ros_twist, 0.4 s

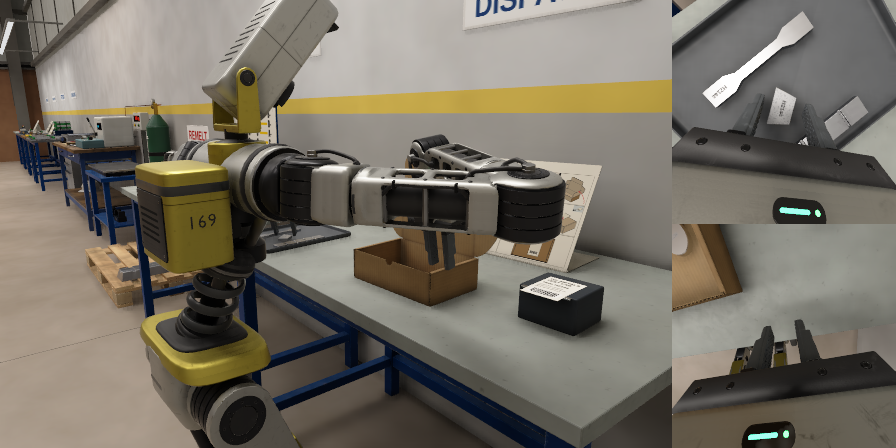R 347 -216 141, 17 0 -99, 0 -100 0, 30. L 461 565 32, 34 30 -89, 65 -76 0, 53. Base. Camera -353 -831 431, 58 78 -23, 80 -60 -2

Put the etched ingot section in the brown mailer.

right_twist: {linear: {x: 0.000, y: 0.000, z: 0.000}, angular: {x: 0.00, y: 0.00, z: 0.00}}
right_gripper: {position: 0.030}
left_twist: {linear: {x: -0.001, y: 0.002, z: -0.026}, angular: {x: -0.01, y: -0.01, z: -0.01}}
left_gripper: {position: 0.053}
cmd_vel: {linear: {x: 0.000, y: 0.000}, angular: {z: 0.000}}
